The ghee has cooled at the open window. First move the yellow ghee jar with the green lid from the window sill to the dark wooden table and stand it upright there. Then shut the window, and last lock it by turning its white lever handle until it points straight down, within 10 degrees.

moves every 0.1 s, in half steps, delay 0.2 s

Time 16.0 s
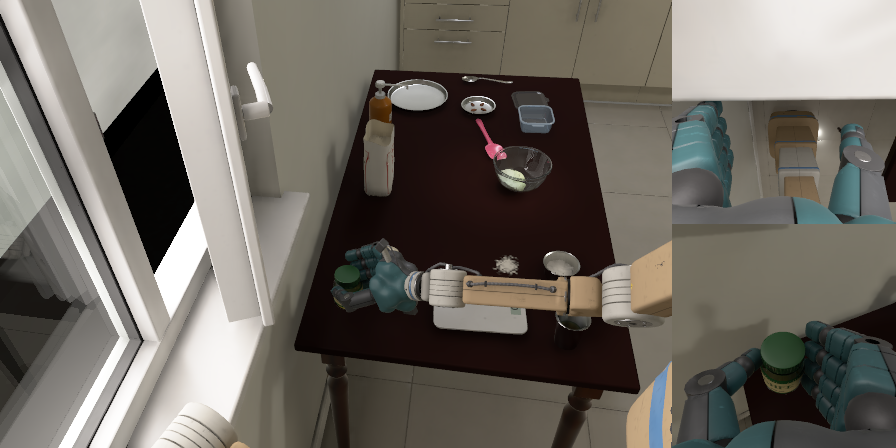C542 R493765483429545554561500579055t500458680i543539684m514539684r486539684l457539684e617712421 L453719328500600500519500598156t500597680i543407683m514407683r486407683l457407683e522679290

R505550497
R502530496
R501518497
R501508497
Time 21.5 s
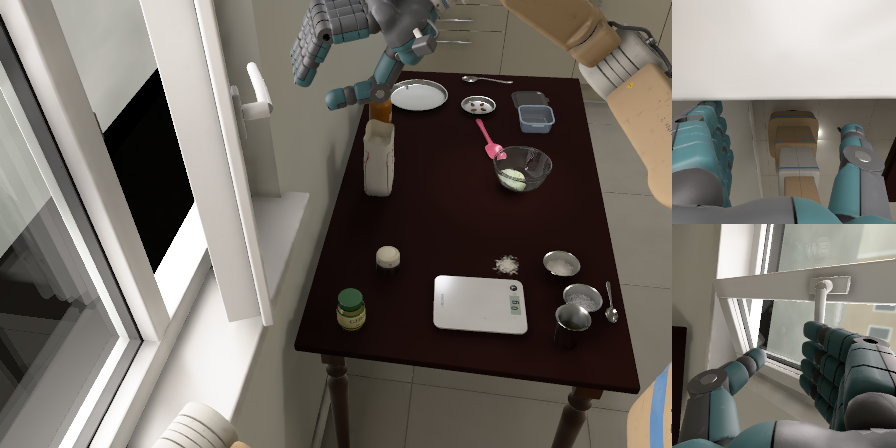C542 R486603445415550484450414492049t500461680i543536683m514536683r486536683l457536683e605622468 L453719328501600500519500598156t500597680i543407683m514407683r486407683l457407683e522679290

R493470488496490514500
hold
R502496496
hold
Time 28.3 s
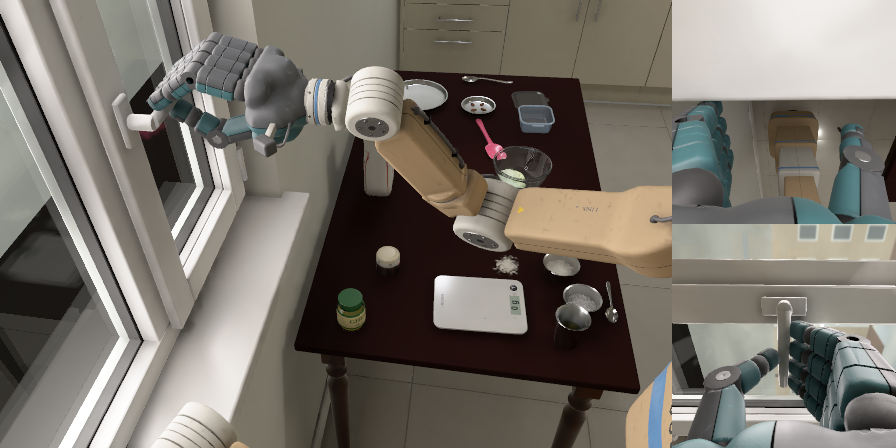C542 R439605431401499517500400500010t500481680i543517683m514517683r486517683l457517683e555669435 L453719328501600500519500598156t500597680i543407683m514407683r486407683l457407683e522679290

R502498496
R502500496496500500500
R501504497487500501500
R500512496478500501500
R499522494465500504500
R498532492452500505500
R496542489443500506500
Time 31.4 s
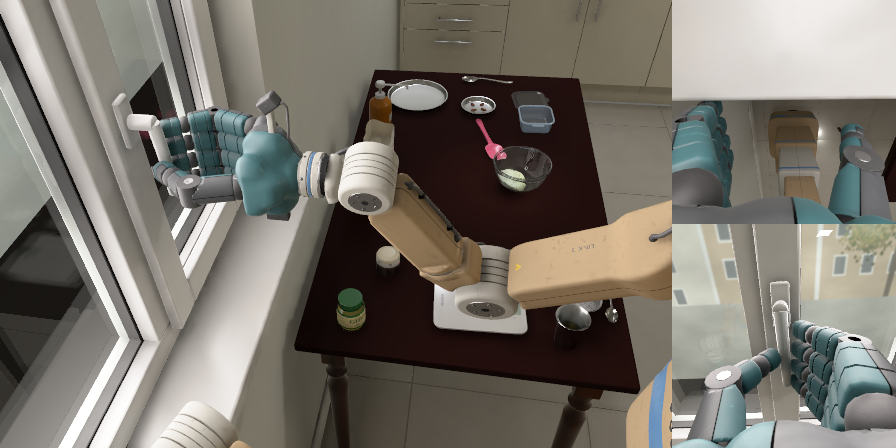C542 R437621414402500519519507598013t500483679i543521685m514521685r486521685l457521685e551686412 L453719329501600500519500598156t500597680i543407683m514407683r486407683l457407683e522679290

hold
hold
R497498479488496503500t500509497i500493498m500493498r500493498l500493498
R498498480490496503500t500499500i500499500m500499500r500499500l500499500
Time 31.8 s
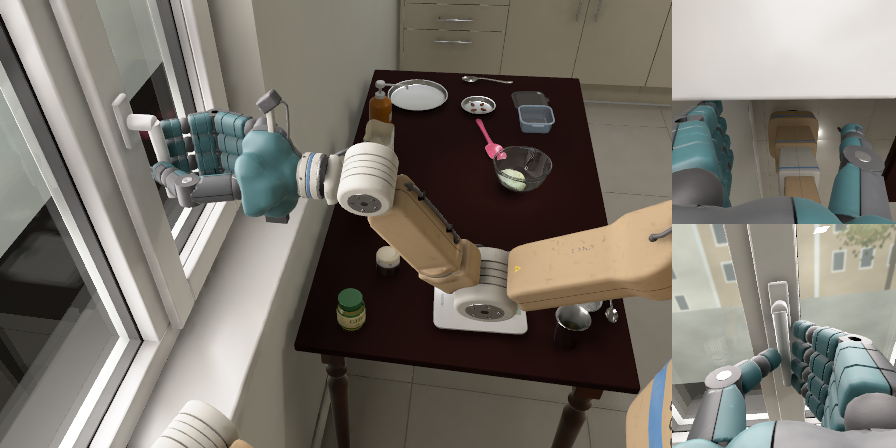C542 R437621414402500519519511598013t500483679i543522685m514522685r486522685l457522685e551686411 L453719329501600500519500598156t500597680i543407683m514407683r486407683l457407683e522679290

R498498485496496500500i500501500m500501500r500501500l500501500
R499498491502496499500t500497500i500500499m500500499r500500499l500500499
R502498496504496500500t500497500i500500499m500500499r500500499l500500499
R509498499507496500500t500496500i500500499m500500499r500500499l500501499
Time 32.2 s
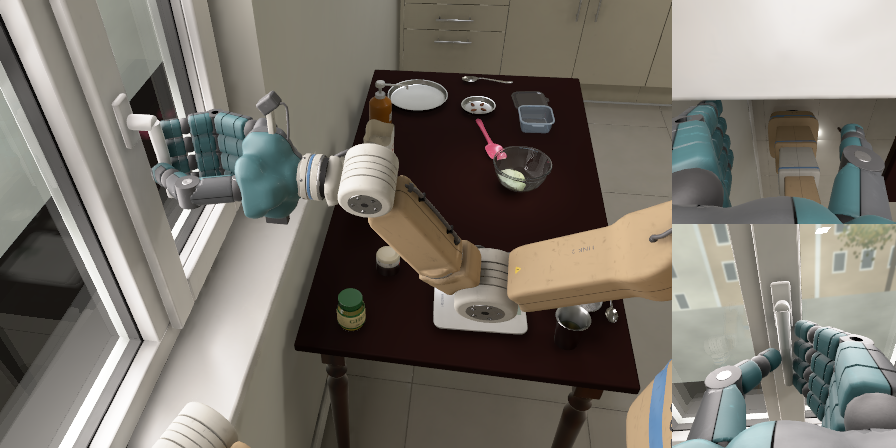C542 R437621413402500519519509598017t500483679i543525686m514525686r486525686l457525686e551686411 L453719328501600500519500598156t500597680i543407683m514407683r486407683l457407683e522679290

R523498500505498501500t500490501i500504499m500504499r500505499l500505499 L504496500
R539496496503500501500t500484501i500509499m500509499r500509499l500508498
R556494493t500480501i500513499m500513499r500513499l500514499 L507496500
R566494489l500510499
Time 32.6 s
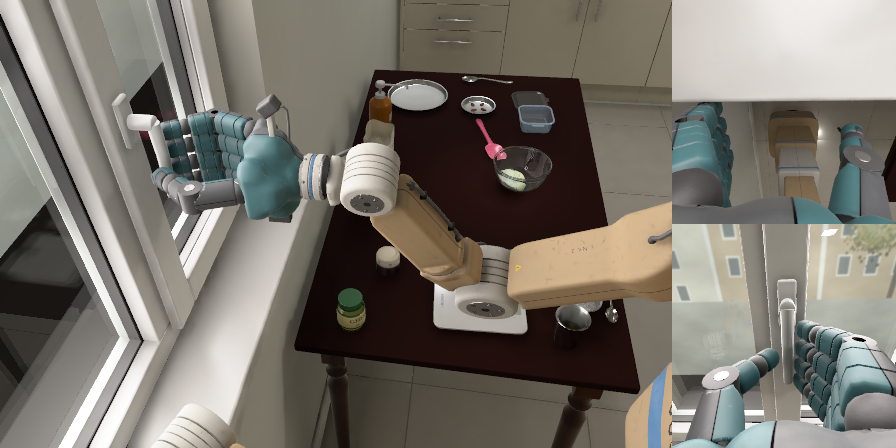C542 R439622413402500517517502598026t500476679i543528685m514528685r486528685l457528685e554687415 L452719328501600500519500598156t500597680i543407683m514407683r486407683l457407683e522679290

R568496486i500505499m500505499r500505499l500505499 L502496496
R564498483t500494500
R547496486502500499500
R532496491 L502498496
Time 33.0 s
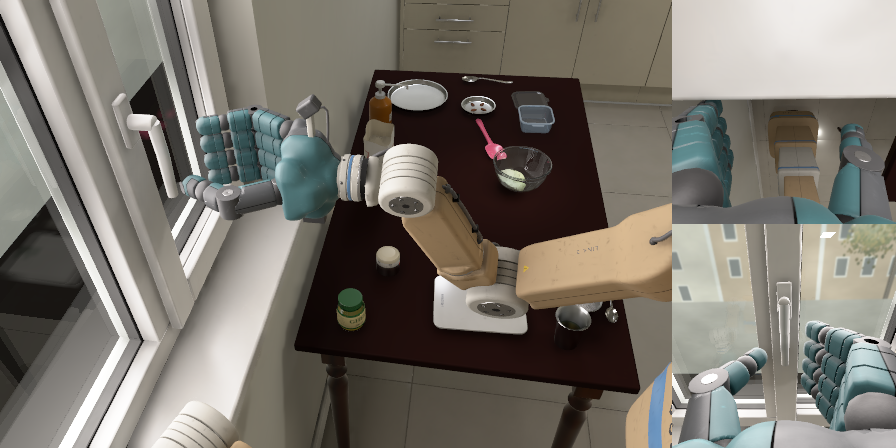C542 R453622411402500518518503598053t500460680i543539684m514539684r486539684l457539684e559691417 L453719329501600500519500598156t500597680i543407683m514407683r486407683l457407683e522679291

R516496495
hold
hold
hold
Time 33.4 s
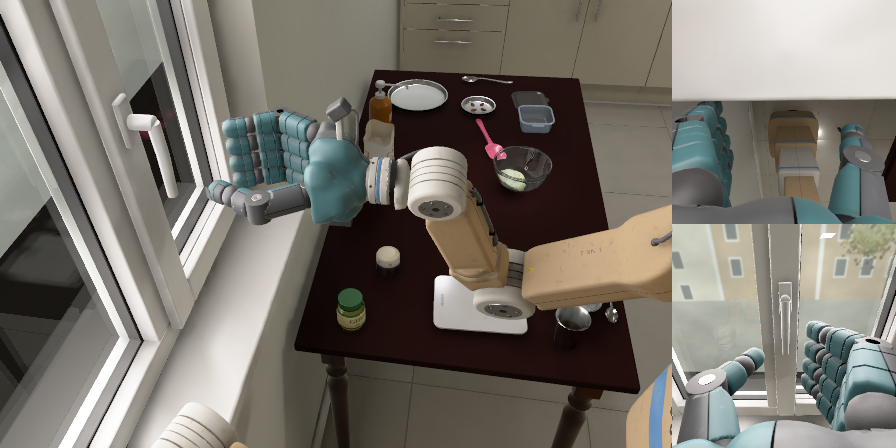C542 R458622410402500518518502598055t500458680i543539683m514539683r486539683l457539683e561692418 L453719328501600500519500598156t500597680i543407683m514407683r486407683l457407683e522679291

hold
R504496495
R504494495
R501494495
R501494495
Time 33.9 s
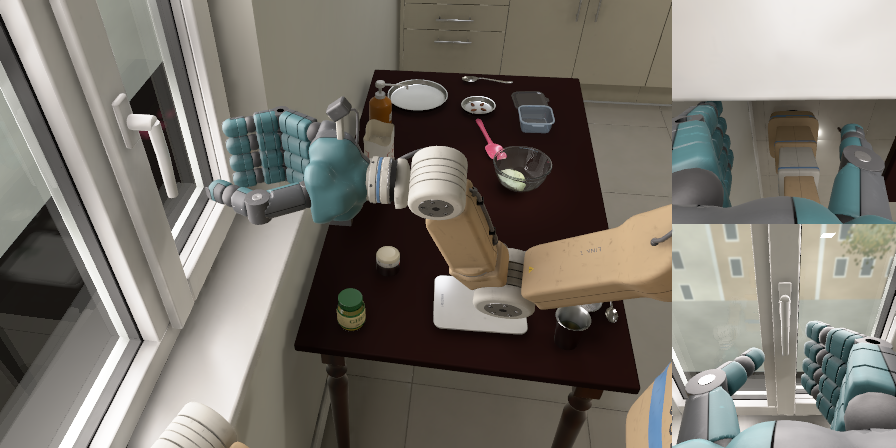C542 R458622410402500518518502598055t500458680i543539683m514539683r486539683l457539683e561692418 L453719328501600500519500598156t500597680i543407683m514407683r486407683l457407683e522679291

hold
hold
hold
hold
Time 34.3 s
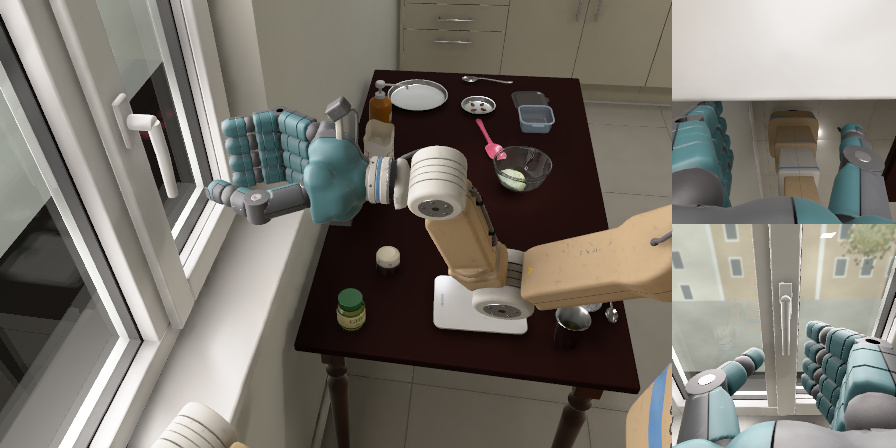C542 R458621410402500518518502598055t500458680i543539683m514539683r486539683l457539683e560692418 L453719328501600500519500598156t500597680i543407683m514407683r486407683l457407683e522679291

hold
hold
hold
hold
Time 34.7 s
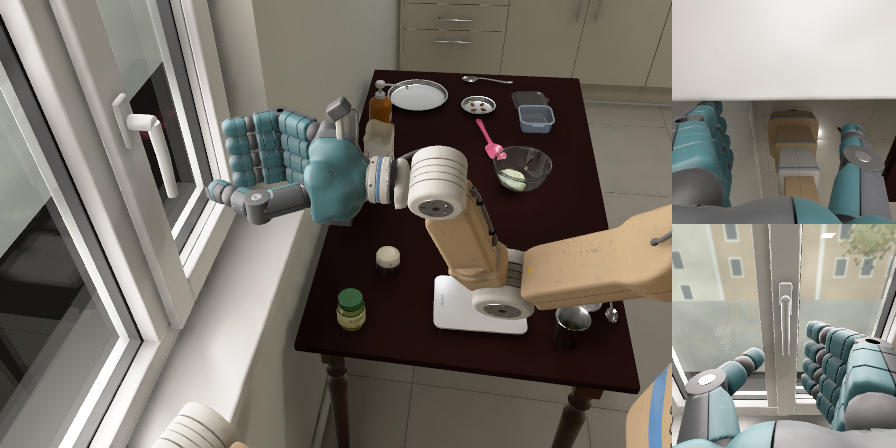C542 R458621410402500518518502598055t500458680i543539683m514539683r486539683l457539683e560692418 L453719328501600500519500598156t500597680i543407683m514407683r486407683l457407683e522679291

hold
hold
hold
hold
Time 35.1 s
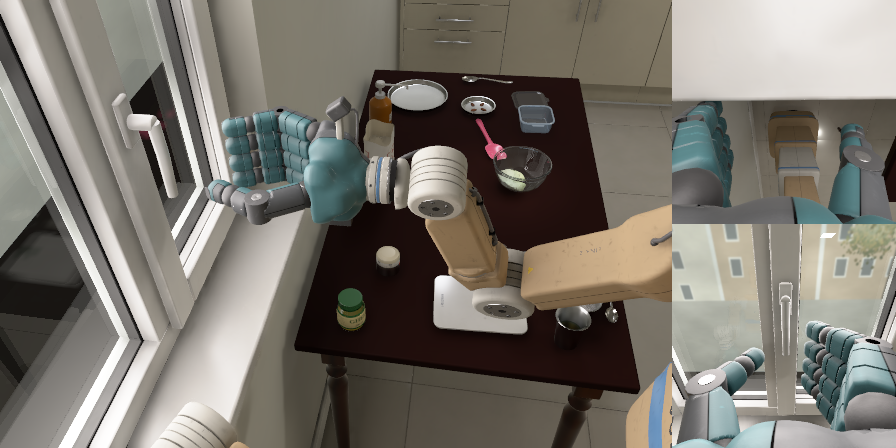C542 R458621410402500518518502598055t500458680i543539683m514539683r486539683l457539683e560692418 L453719328501600500519500598156t500597680i543407683m514407683r486407683l457407683e522679291

done
